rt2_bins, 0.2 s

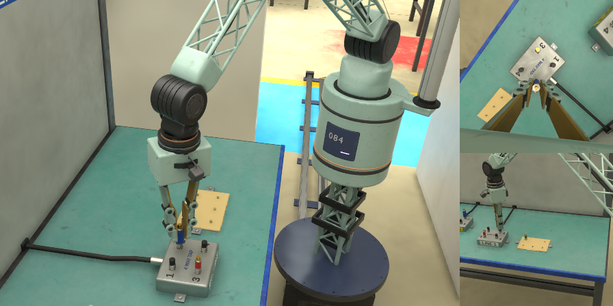R 933 -38 978, 0 0 -100, 88 -47 0, 19. Base. Camera 1625 582 1771, -69 -49 -53, -60 80 5

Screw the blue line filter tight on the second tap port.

0 128 128 128 128 128 66 255 128 128 128
